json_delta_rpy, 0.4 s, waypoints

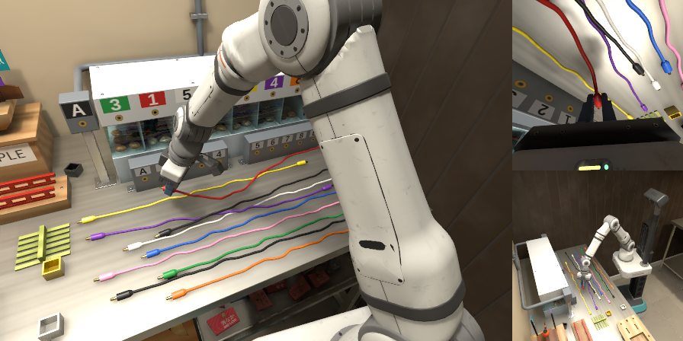R 565 286 74, 17 31 -94, -88 48 0, 13. Base. Camera -1 259 615, 71 -25 -65, -28 -96 7

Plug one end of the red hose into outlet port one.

{"arm": {"position": {"x": 10.2, "y": -26.1, "z": -1.2}, "rotation": {"roll": 0.2, "pitch": 0.1, "yaw": -28.4}, "grip": 0.00}}
